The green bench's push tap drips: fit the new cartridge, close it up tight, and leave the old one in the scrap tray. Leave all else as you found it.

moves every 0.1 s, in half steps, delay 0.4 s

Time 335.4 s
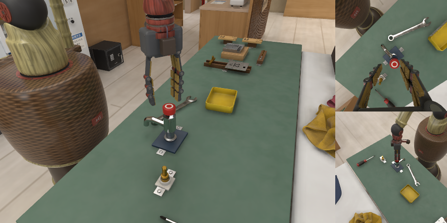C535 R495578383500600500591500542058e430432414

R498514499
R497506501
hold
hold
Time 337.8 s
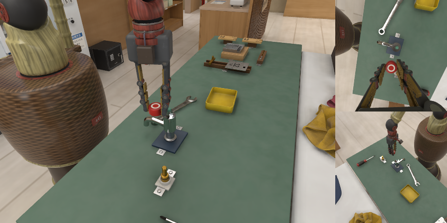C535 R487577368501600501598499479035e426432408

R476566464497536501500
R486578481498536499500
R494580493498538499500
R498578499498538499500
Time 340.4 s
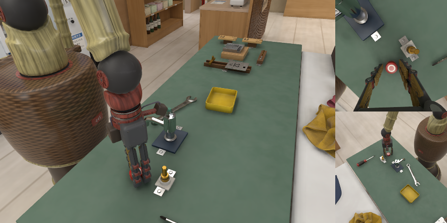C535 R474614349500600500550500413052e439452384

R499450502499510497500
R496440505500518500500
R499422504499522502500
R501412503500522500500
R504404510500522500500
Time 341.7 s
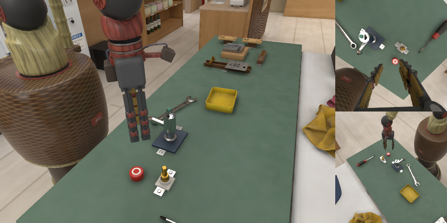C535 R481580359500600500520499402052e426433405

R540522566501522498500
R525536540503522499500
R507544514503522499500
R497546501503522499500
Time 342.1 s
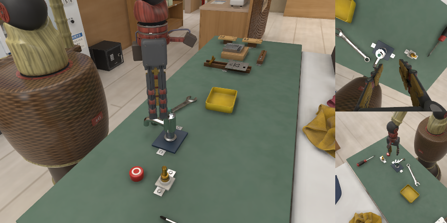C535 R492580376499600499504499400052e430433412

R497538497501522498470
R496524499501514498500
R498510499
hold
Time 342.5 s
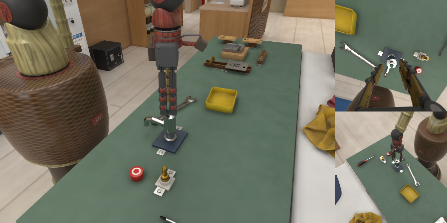C535 R497586384499600499490499401052e436436412

R497498501
hold
hold
hold
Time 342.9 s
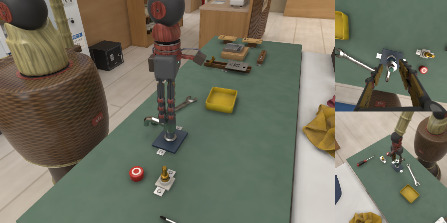C535 R497593383500600500480500402051e439439410

hold
hold
R499498502500454500500
R499498502500408500500
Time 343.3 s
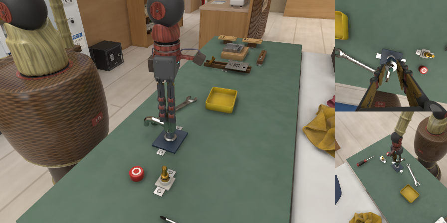C535 R497593383500600500480500402035e439439410

R499496502500386500500
R499496502500384500500
R499496502500384500500
R499496502500384500500
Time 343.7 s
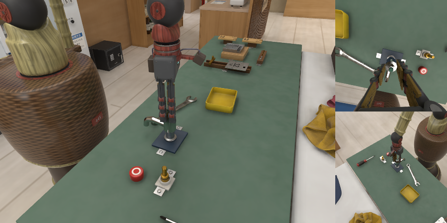C535 R497593383500600500500500400035e439439410

R499496502500384500500
R499496502500382500500
R499496502500382500500
R499496502500384500500
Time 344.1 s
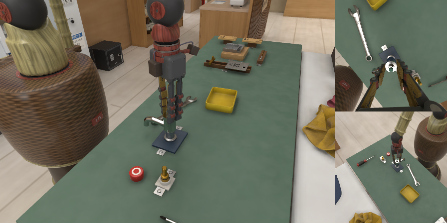C535 R497593383500600500572500431035e439439410

R499496502500384500500
R499496502500384500500
R499496502500384500500
R499496502500384500500
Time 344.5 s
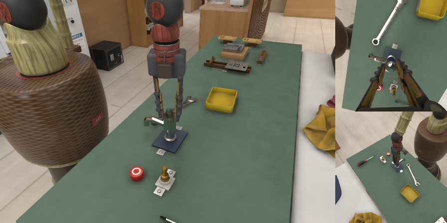C535 R497592383500600500600500506035e439439410

R499496502500382500500
R499496502500382500500
R499496502499384502500
R499496502499384502500
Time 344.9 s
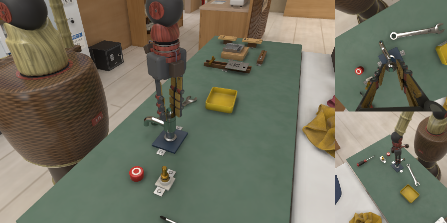C535 R497592383501600500564500577035e439439410

R499496502500384500500
R499496502500384500500
R499496502500384500500
R499496502500382500500
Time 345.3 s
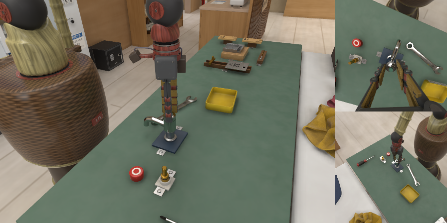C535 R497592383500600500497500600035e439439410

R499496502500382500500
R499496502500384500500
R499496502500384500500
R499496502500384500500
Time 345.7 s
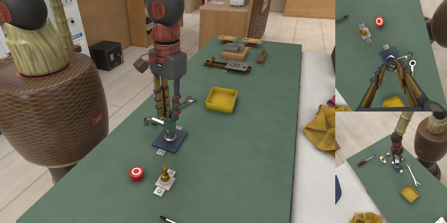C535 R497592383500600500419500558035e439439410

R499496502500384500500
R499496502500390500511
R499496502500420500500
R499498502500454500500
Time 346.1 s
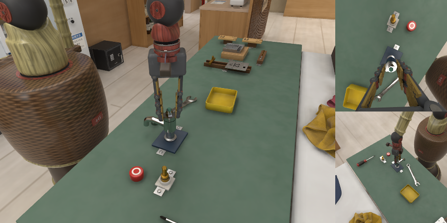C535 R497592383500600500402500480035e439439410

R499498502500480500500
hold
hold
R496496499
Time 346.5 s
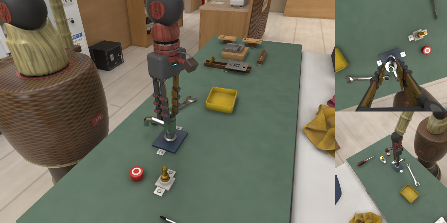C535 R497592383500600500435500424035e439439410

hold
hold
hold
hold
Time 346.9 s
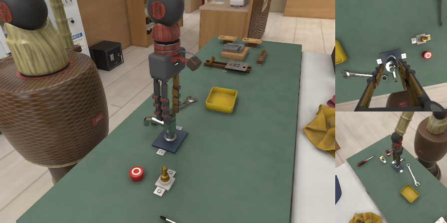C535 R497592383500600500439500421046e439439410

hold
R496498499
R497498497
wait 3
R497496501500542500500
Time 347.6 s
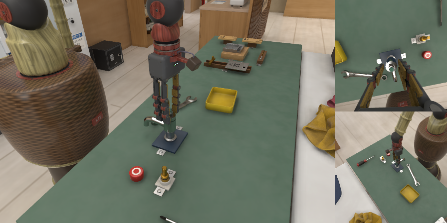C535 R497592383500600500439500421046e439439410

R497496501500584500500
R498498499500606500500
R498498499500608500500
R498498499500608500500
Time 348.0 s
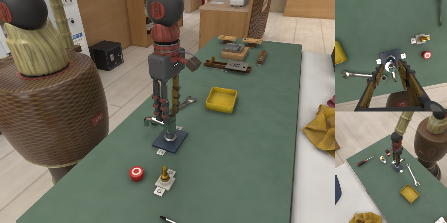C535 R497592383500600500431500427046e439439410

R498496499500606500500
R497496501500606500500
R496496500500608500500
R496498500500608500500
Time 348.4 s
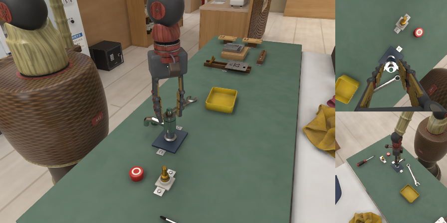C535 R497592383500600500400500495046e439440410

R498498499500608500500
R498498499500606500500
R498498499500606500500
R498496499500608500500
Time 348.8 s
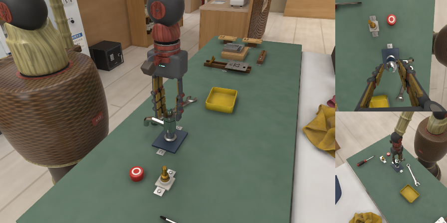C535 R497592383500600500425500566046e439439410

R498496499498608499500
R498496499498608499500
R496498500501606498500
R498498499501606498500
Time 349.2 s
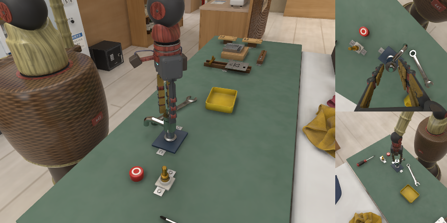C535 R497592383500600500491500600046e439440410

R498498499500608500500
R498496499500608500500
R498496499500608500500
R496496500500608500500
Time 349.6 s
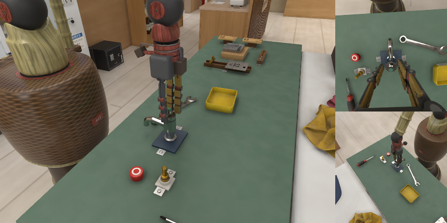C535 R497592383500600500562500578046e438439410

R497498501500606500500
R498498499501606498500
R498498499501602498476
R498496499500574500500
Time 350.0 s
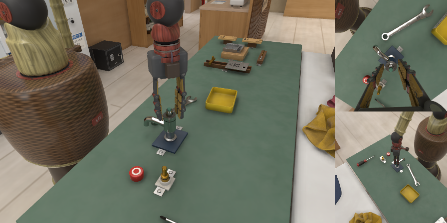C535 R497592383500600500599500512046e438440410

R497496501500542500500
R498496499500518500500
hold
hold
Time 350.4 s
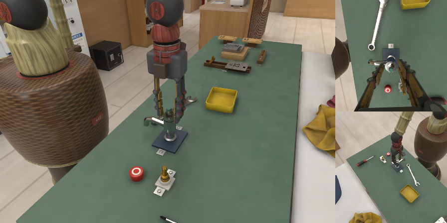C535 R497592383500600500585500448046e438440410

hold
hold
hold
hold
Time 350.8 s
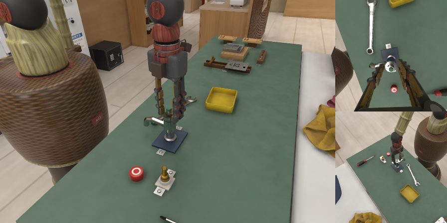C535 R497592383500600500581500441046e438440410

R498498499500458500500
R498498499500416500500
R498498499500394500500
R498498499500392500500
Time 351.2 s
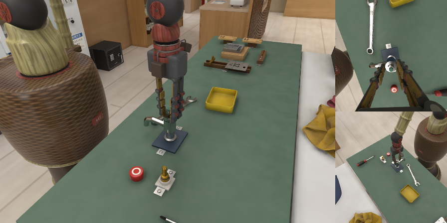C535 R497592383500600500581500441035e438440410

R498498499500392500500
R498498499500392500500
R497498501500392500500
R497498501500392500500
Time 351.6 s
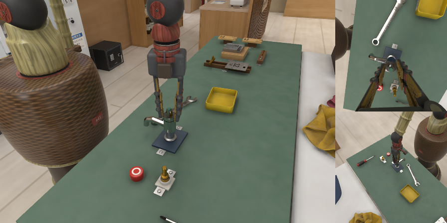C535 R497592383500600500600500504035e438440410

R497498501500394500500
R498498499500394500500
R498498499500392500500
R498498499500392500500
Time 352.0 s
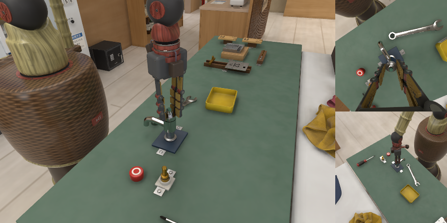C535 R497592383500600500576500565034e438440410

R498498499500392500500
R496498499500392500500
R496498499500392500500
R496498499499392502500
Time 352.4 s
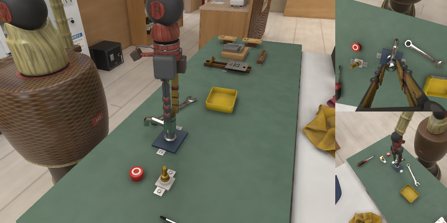C535 R497592383500600500510500600034e438440410

R496498499499392502500
R496498499500394500500
R496498499500394500500
R496498499500392500500
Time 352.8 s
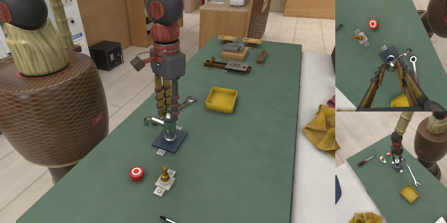C535 R497592383500600500430500572034e438440410

R498498499499392502500
R498498499499392502500
R498498499500392500500
R498498499500398500511
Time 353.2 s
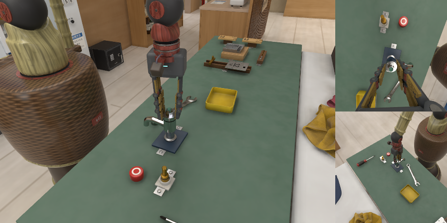C535 R497592383500600500400500504034e438439410

R498498499500426500500
R498498499500458500500
R498498499500482500500
hold
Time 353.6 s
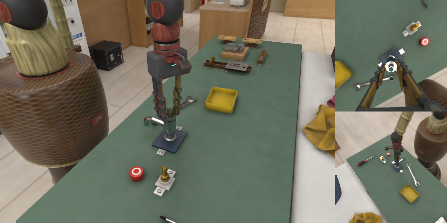C535 R497592383500600500425500434034e438440410

hold
hold
hold
hold
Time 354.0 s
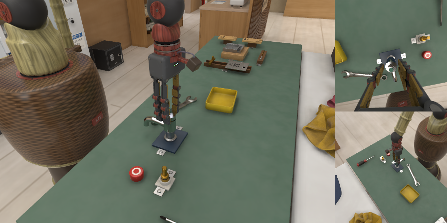C535 R497592383500600500439500421046e438440410

R498496499500542500500
R496496499500584500500
R496496499500606500500
R498498499500608500500
R498498499500608500500
R498498499500608500500
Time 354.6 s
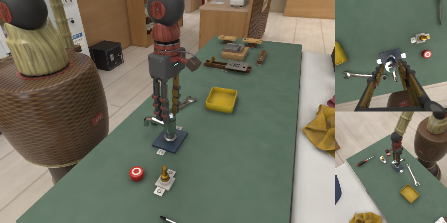C535 R497592383500600500425500434046e438440410

R498496499500608500500
R497496501500606500500
R497496501500606500500
R498498499500608500500
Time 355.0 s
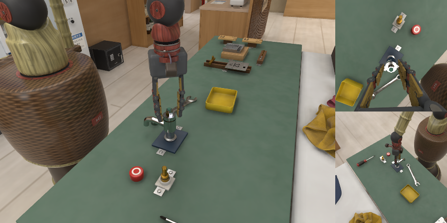C535 R497592383500600500400500504046e438440410

R498498499500608500500
R498498499500606500500
R498496499500606500500
R496496499500608500500
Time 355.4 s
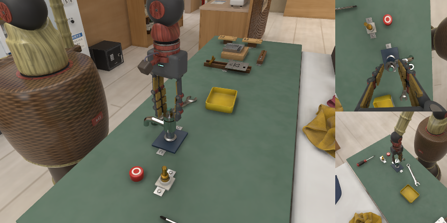C535 R497592383500600501431500572046e438440410

R496496499500608500500
R497498501500608500500
R498498499500608500500
R498498499500606500500
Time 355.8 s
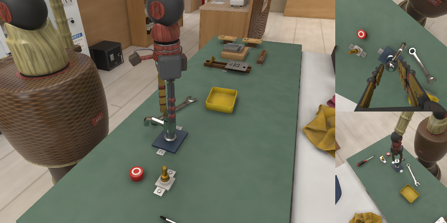C535 R497592383500600500500500600046e438440410

R498496499500606500500
R497496501500608500500
R497496501500608500500
R498498499500608500500
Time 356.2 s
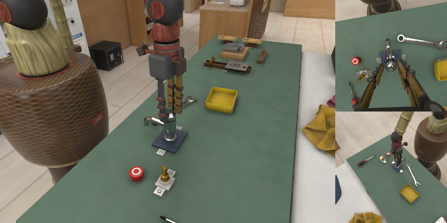C535 R497592383500600500570500571046e438440410

R498498499500606500500
R498498499500602500476
R498496499499574497500
R498496499499542497500
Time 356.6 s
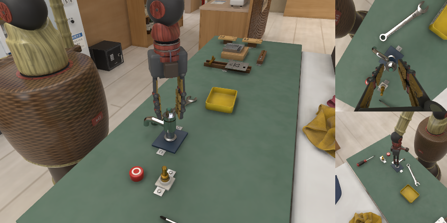C535 R497592383500600500600500503046e438440410

R496496500500518500500
hold
hold
hold
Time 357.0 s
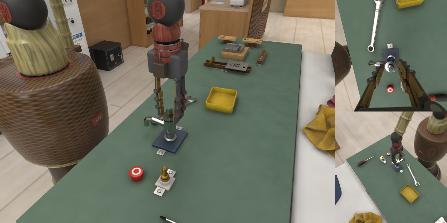C535 R497592383500600500583500445046e438440410

hold
hold
R498498499500456500500
R498498499500414500500
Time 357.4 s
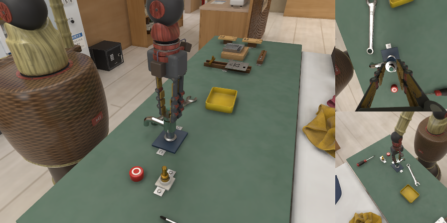C535 R497592383500600500580500441035e438440410

R498498499500394500500
R498498499500394500500
R498498499500392500500
R498498499500392500500
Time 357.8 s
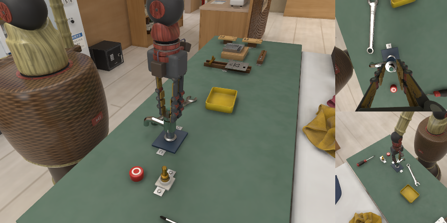C535 R497592383500600500591500458035e438440410

R497498501500392500500
R497498501500394500500
R497498501500394500500
R497498501500392500500
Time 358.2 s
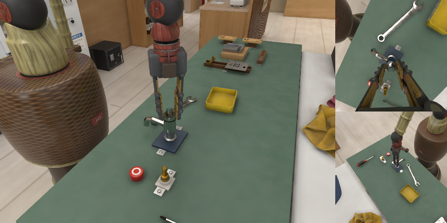C535 R497592383500600500595500532034e438440410

R497498501500392500500
R497498501500392500500
R497498501500392500500
R496498500500392500500
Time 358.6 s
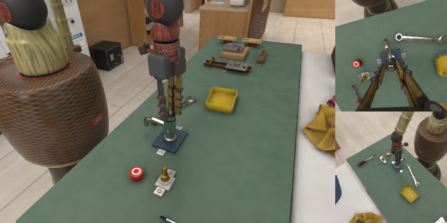C535 R497592383500600500547500589034e438439410

R496498500500392500500
R496498499499392502500
R496498499499394502500
R496498499500394500500
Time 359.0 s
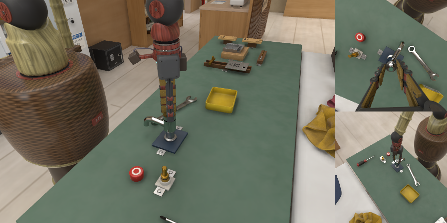C535 R497592383500600500472500596034e438439410

R496498499500392500500
R496498499500392500500
R496498499500392500500
R496498499500392500500
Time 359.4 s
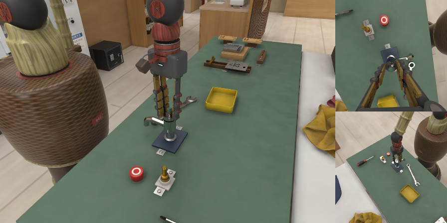C535 R497592383500600500413500550034e438440410

R496498499500392500500
R496498499500398500511
R498498499500426500500
R498498499500456500500
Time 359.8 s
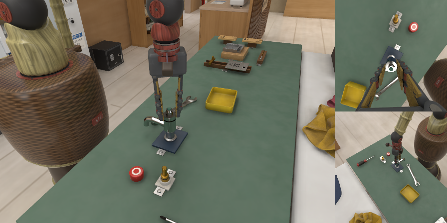C535 R497592383500600500403500475034e438440410

hold
R498498499500494500500
R498496499
hold
